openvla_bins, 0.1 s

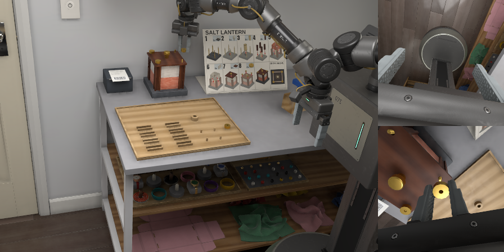R -23 -341 2018, -8 85 52, 97 18 -14, 24. L 343 15 1324, -8 85 52, -33 -52 79, 110. Base. Camera 982, 8 -85 -52

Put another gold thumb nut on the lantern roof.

128 128 128 128 128 128 30 128 128 128 128 128 128 255 128 128 128
